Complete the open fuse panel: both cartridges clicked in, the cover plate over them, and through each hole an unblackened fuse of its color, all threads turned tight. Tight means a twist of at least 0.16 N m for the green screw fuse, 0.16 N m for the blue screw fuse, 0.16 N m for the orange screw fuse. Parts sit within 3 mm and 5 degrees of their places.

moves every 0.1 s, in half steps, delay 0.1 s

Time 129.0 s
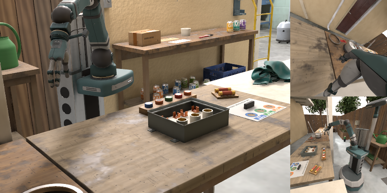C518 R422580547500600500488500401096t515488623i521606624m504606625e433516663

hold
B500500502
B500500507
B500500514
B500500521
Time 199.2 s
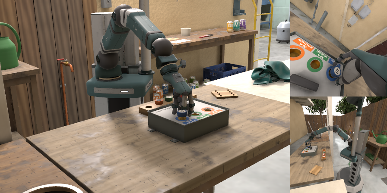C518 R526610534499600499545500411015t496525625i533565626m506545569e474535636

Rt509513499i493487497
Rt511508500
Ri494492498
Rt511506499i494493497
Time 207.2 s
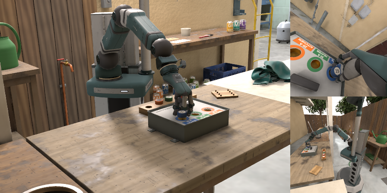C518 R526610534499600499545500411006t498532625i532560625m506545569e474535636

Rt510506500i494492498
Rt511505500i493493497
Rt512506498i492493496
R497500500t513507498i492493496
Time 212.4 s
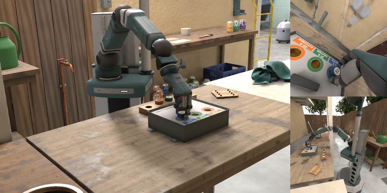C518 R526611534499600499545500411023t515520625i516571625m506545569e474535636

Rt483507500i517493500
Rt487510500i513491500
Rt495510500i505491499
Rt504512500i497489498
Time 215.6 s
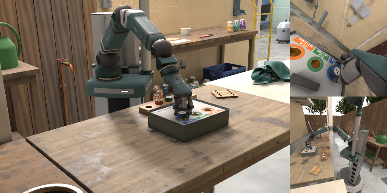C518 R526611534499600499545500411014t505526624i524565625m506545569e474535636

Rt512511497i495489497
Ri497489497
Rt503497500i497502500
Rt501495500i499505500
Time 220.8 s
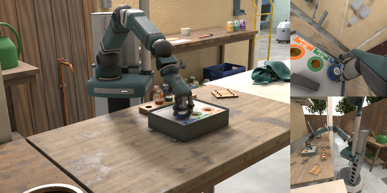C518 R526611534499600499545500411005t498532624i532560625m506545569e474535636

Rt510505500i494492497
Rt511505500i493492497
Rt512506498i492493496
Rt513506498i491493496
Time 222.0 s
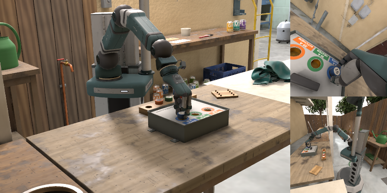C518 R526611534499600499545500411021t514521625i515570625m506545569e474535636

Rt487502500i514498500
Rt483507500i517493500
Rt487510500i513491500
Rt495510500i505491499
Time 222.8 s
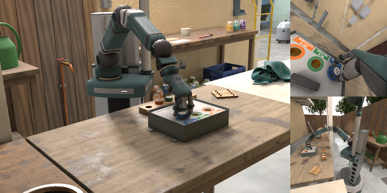C518 R526611534499600499545500411005t499532625i532560625m506545569e474535636

Rt509505499i493493497
R497500500t510505499i492494497
Rt511505499i491493497
Rt512506498i492492497
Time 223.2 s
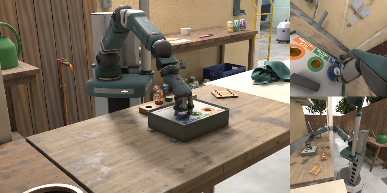C518 R526611534499600499545500411011t504528625i526564626m506545569e474535636

Rt512508497i492491496
Rt511509497i493490497
Rt509511497
Rt503498500i496501500
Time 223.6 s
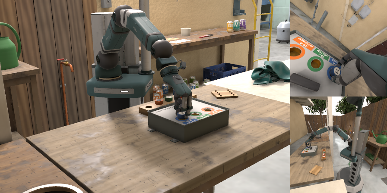C518 R526611534499600499545500411016t513524625i517567625m506545569e474535636

Rt501496500i499503500
Rt500495500i500504500
Rt496497499i504503499
Rt489500500i511500500
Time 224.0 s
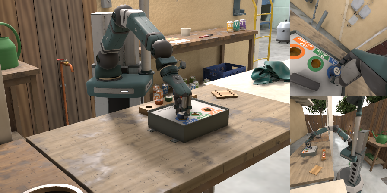C518 R526611534499600499545500411022t515521625i516571626m506545569e474535636

Rt483505500i516495500
R500500500t484508500i515492500
Rt491510500i507491500
Rt501511500i500490499
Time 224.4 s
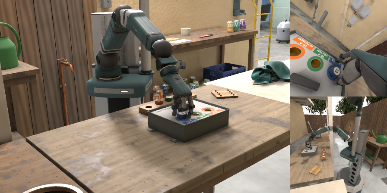C518 R526611534499600499545500411016t497525625i533566625m506545569e474535636

Rt508513499i494488497
Rt510512499i493488497
Rt510506500i494491497
Rt510505500i493492497
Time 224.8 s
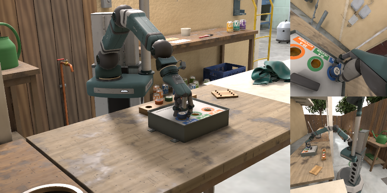C518 R526611534499600499545500411005t499532624i532560625m506545569e474535636

Rt511505499i492493496
Rt512506498i491493496
Rt513507498i492492497
Rt513508498i492491497
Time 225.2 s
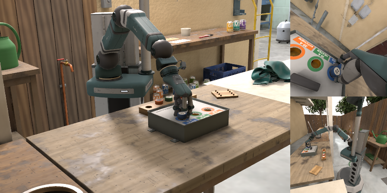C518 R526611534499600499545500411012t503528624i526564625m506545569e474535636

Rt513509498i493490497
Rt512511497i494489496
Ri497489497
Rt504497500i498502500
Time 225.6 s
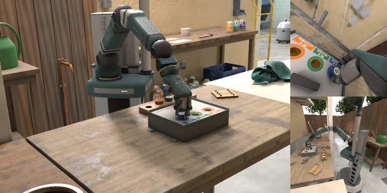C518 R526612534499600499545500411017t513524625i516567625m506545569e474535636

Rt502495500i500505500
Rt499495500i502504500
Rt492498500i508501500
Rt485503500i514497500
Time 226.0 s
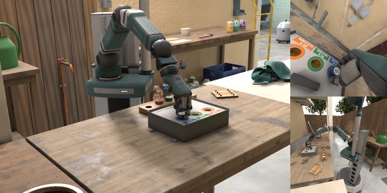C518 R526611534499600499545500411023t514520625i517571625m506545569e474535636

Rt482508500i516492500
Rt488510500i511491500
Rt497511500i503490499
Rt506512499i495489497
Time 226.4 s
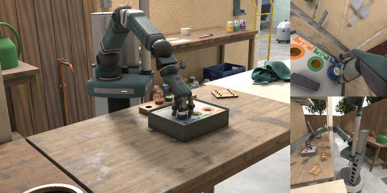C518 R526611534499600499545500411013t496527625i534564626m506545569e474535636

Rt510512499i493488497
Rt511507500i494491498
Ri494492498
Rt511505499i493492497
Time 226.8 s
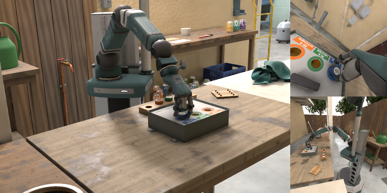C518 R526611534499600499545500411005t501532625i531560625m506545569e474535636

Rt510505498i492493496
Rt511505498i491493496
Rt512507498i491492497
Rt512508498i492491497
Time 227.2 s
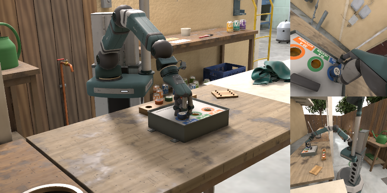C518 R526611534499600499545500411012t505527624i525565625m506545569e474535636

Rt511510497i494490497
Rt509511497i496489497
Rt504498499i497501499
Rt501495500i498504500
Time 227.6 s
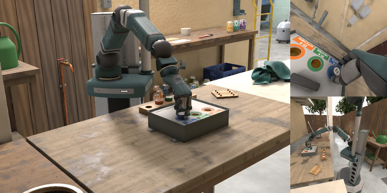C518 R526611534499600499545500411017t514524625i516567626m506545569e474535636

Rt500495500i500504500
R500500500t495497500i505502500
Rt488501500i512499500
Rt483506500i517494500
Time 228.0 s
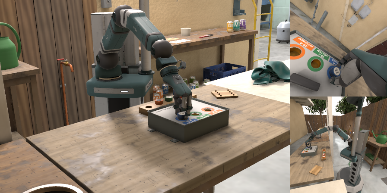C518 R526611534499600499545500411024t512519624i518571625m506545569e474535636

Rt484509500i514492500
R497500500t493510500i507491499
Rt503512499i498489498
Rt509513499i493488497
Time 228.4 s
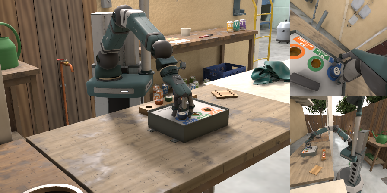C518 R526612534499600499545500411010t496528625i534562625m506545569e474535636

R500500500t511508500
Ri493491497
Rt510505500i493492497
Rt511506499i493492497
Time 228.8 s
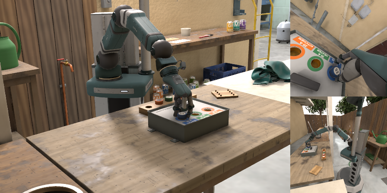C518 R526611534499600499545500411008t500530625i530561625m506545569e474535636

Rt512506498i492493496
Rt513507498i492492497
Rt513508498i491491497
Rt513509498i493490497
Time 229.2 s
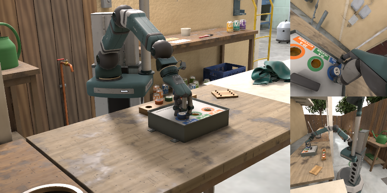C518 R526612534499600499545500411014t506526624i524565625m506545569e474535636

Rt511511497i494489497
Rt505499499i495501499
Rt503497499i498503499
Rt502495500i500505500
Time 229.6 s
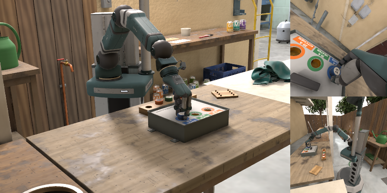C518 R526612534499600499545500411019t514523624i515568625m506545569e474535636

Rt498496500i503503500
Rt491499500i509500500
Rt484505500i515495500
Rt483509500i516492500
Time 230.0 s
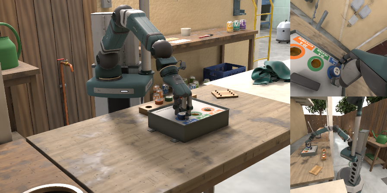C518 R526612534499600499545500411023t509519624i521571625m506545569e474535636

Rt489510500i509492500
Rt499511500i501490499
Rt507512500i495488498
Rt510512499i493488497
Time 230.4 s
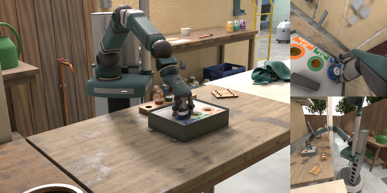C518 R526612534499600499545500411007t497531625i533561625m506545569e474535636

Rt510506500i494491498
Ri493492497
Rt510504499
Rt511505498i492492496
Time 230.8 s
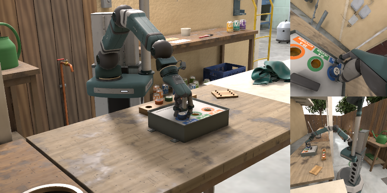C518 R526611534499600499545500411007t500531625i530561626m506545569e474535636

Rt513506498i492492496
Rt514507498i491492496
Rt513508498i492491497
Rt512510498i493490497
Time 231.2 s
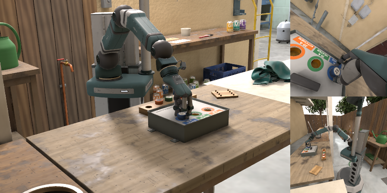C518 R526612534499600499545500411014t508526624i522566625m506545569e474535636

hold
Rt503497500i497501500
Rt501495500i499504500
Rt499495500i500504500
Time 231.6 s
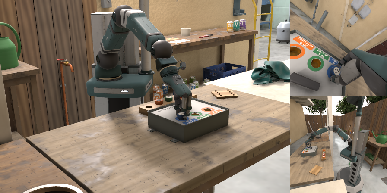C518 R526612534499600499545500411019t515523625i515569626m506545569e474535636

Rt494497499i507502499
Rt486502500i513498500
Rt483507500i517493500
Rt486509500i512491500
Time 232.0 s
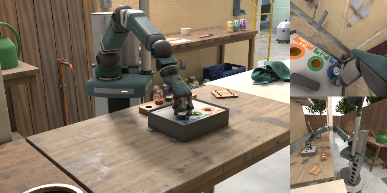C518 R526612534499600499545500411020t502522625i528569626m506545569e474535636

Rt495510499i504491499
Rt505512499i497489498
Rt509513499i493488497
Rt510507500i494490498
